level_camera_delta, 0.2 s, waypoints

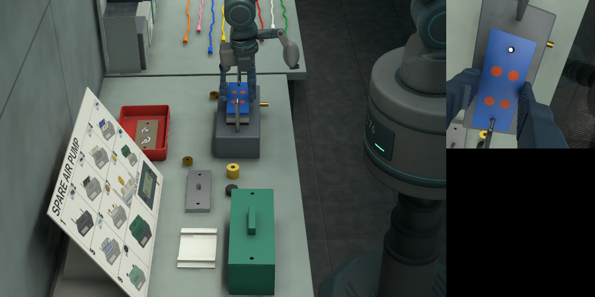R 40 1029 1582, 8 100 1, 100 -8 -5, 55. Camera 1146, -1 60 80, 100 2 0

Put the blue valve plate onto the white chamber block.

R499509500501499500490
